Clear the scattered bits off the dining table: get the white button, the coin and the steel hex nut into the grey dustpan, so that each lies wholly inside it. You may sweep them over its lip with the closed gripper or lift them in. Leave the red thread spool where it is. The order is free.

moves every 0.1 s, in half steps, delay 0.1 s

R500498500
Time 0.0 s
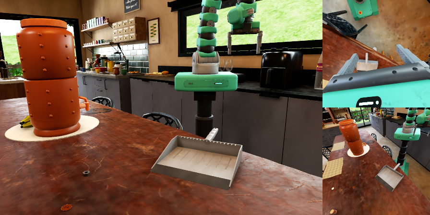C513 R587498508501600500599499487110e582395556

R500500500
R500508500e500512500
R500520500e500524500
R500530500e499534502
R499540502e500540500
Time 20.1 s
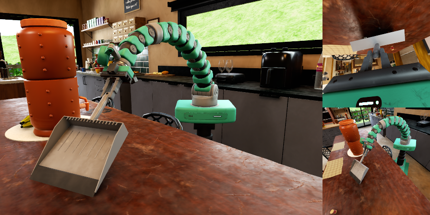C513 R448534450472574438591500459022e500466537

R527496564507498497500
R527496564507498497500
R527498564508500498500
R527494564508500498500
R525498563508500496500
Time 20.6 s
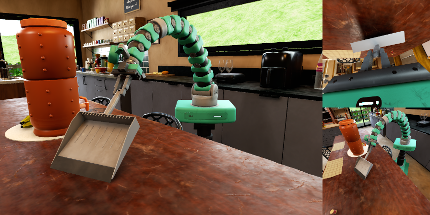C513 R455533466474578443591500459022e505457549

R526496561507500497500
R528494562507500497500
R526498561507500497500
R520494552507500497500
R518496541
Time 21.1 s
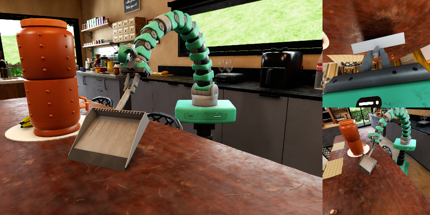C513 R463533482476581447591500459022e510451561

R509498523
hold
hold
R499496502
hold
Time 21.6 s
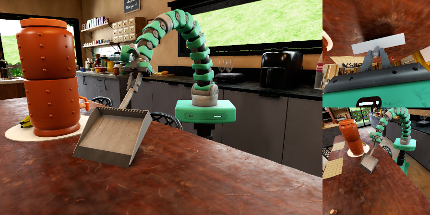C513 R464533485476582447591500459022e510450563

hold
hold
R497496501
hold
hold
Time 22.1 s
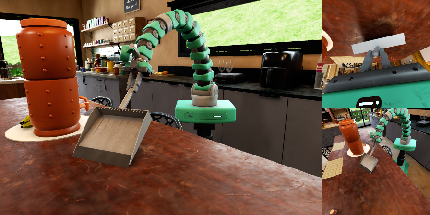C513 R463533485477582447591500459022e510450563

hold
R513504487496500502490
R529510471491500506500
R548516462488500507500
R556516463487498505500
R563516468485498504500
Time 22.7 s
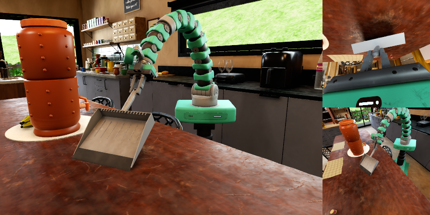C513 R470536479473577442591501458022e516452559

R566514470488500504500
R570514475488500504500
R570512475488498504500
R570516480489498502500
R571514478491498503500
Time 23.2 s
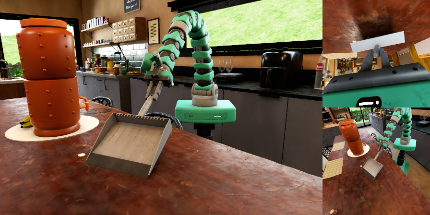C513 R488541472469569434591500458022e528454555

R570514480491500503500
R572514483493500503500
R571514481493500503500
R571516481492498504500
R569518484491498503500
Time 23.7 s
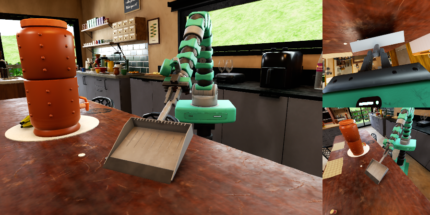C513 R506545466466562430590500457022e546458548

R571516488493500503500
R573516489494500501500e568518481
R573516492496498502500e569520484
R573518496496498502500e568520488
R575518500496500502500e572522491
